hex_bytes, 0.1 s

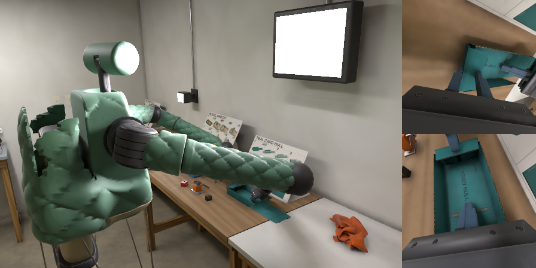R 255 815 1537, -35 74 58, 85 -1 52, 0. L 171 781 1669, 21 92 -34, 48 -40 -78, 30. Base. Camera 832, -1 27 96, 100 4 0

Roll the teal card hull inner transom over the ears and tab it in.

7FB8017FD800800800FFF800800800800800800BB17FF801803
